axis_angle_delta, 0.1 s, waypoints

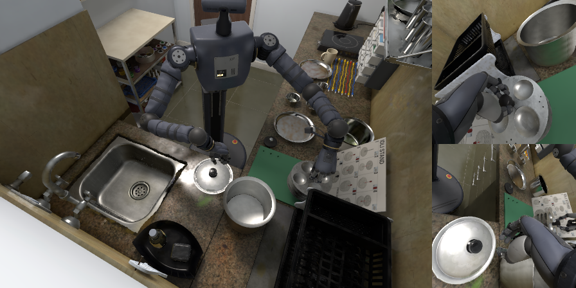R 500 -144 151, 26 -5 -96, -28 95 -13, 16, tips 15 32 125, 21 62 125, 4 62 125, -13 62 121, -27 64 109. L 699 230 198, 0 0 -100, -83 55 0, 23, tips 15 -26 124, 24 -63 125, 1 -65 125, -10 -43 56, -22 -42 51. Base. Camera 1012 -303 1028, -56 16 -81, 26 96 1

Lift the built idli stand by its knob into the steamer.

right position: -0.4 -1.4 -0.4; rotation: 0.23 0.64 -0.73 9.6; gripper: 1.5; thumb: 0.0 0.0 0.0; index: 0.0 -0.1 0.1; ring: 0.0 0.0 0.0; little: 0.0 0.0 0.0
left position: 0.0 0.0 0.4; rotation: 0.89 -0.33 -0.31 0.3; gripper: 0.5; thumb: 0.7 -4.3 -2.1; index: -0.3 1.9 -0.8; middle: 0.4 2.2 -1.1; ring: 0.0 0.0 0.0; little: 0.0 0.0 0.0
base: 0.0 0.0 0.0
